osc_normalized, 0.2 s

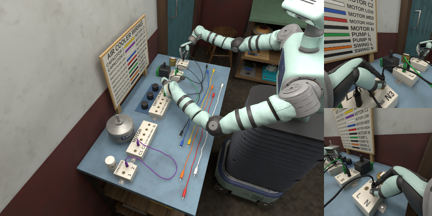R 651 -295 826, -19 70 -69, 96 28 2, 1, tips 14 30 105, 14 49 107, 6 38 53. L 650 -5 826, -10 -72 -68, -95 27 -14, 1, tips 13 -29 105, 13 -48 106, 6 -38 53. Base. Camera 355 848 1581, 26 -63 -74, -93 -36 -2

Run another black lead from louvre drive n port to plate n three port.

[0.000, 0.000, -0.009, 0.000, 0.000, 0.000, 1.00, 0.000, 0.000, 0.000, 0.000, 0.000, 0.000, 0.000, 0.000, 0.000, 0.000, 0.000, -0.003, 0.000, 0.000, 0.000, 1.00, 0.000, 0.000, 0.000, 0.000, 0.000, 0.000, 0.000, 0.000, 0.000, 0.000, 0.000, 0.000]
